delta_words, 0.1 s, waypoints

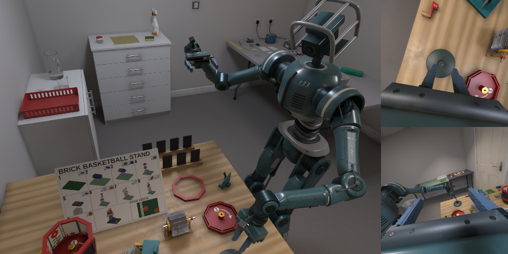R 77 476 1155, 28 7 -96, -96 5 -27, 110. L 205 897 558, -34 93 -15, -43 -2 90, 36. Base. Camera 1789, 2 57 82, 100 -3 0

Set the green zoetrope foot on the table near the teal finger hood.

R near 1 L left 1 tipaway 0 close 6 B501501500
